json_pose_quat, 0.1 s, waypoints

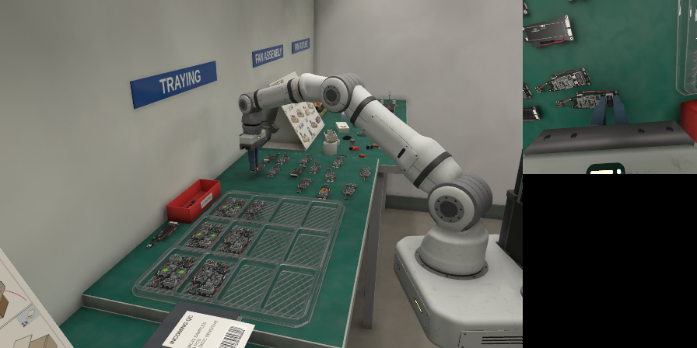R 560 -492 926, 0 1 -100, 42 91 1, 12. Base. Camera 490 873 1410, 3 -93 -35, -100 -2 -3
{"arm": {"position": [0.560, -0.492, 0.926], "rotation": [0.000, -0.213, -0.977, -0.004], "gripper": 0.012}, "base": [0.000, 0.000, 0.000]}

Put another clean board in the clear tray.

{"arm": {"position": [0.561, -0.462, 0.923], "rotation": [0.003, -0.215, -0.977, -0.001], "gripper": 0.009}, "base": [0.000, 0.000, -0.001]}
